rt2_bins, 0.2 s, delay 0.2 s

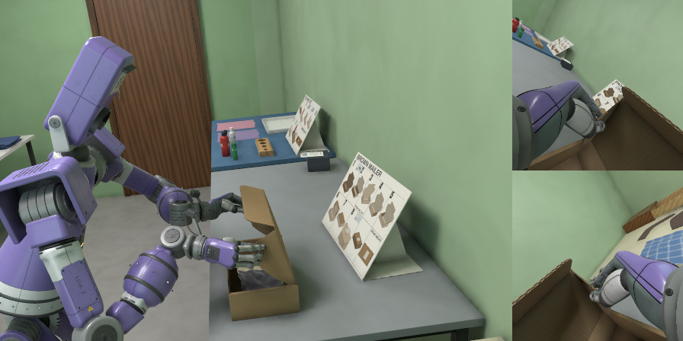R 526 -123 200, 91 30 -29, 34 -93 10, 1, tips 16 37 124, 24 54 127, 4 51 124, -12 53 120. L 527 143 199, 91 -29 -29, -33 -94 -11, 1, tips 16 -37 123, 19 -54 126, 5 -52 124, -12 -56 120. Base. Camera 486 -1176 779, 5 94 -33, 99 -8 -9

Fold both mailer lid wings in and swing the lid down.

0 125 128 125 127 126 127 255 129 128 128 128 127 127 128 126 126 128 128 128 125 128 125 129 125 128 255 128 128 128 128 128 128 128 128 128 128 128 128 128 128 128
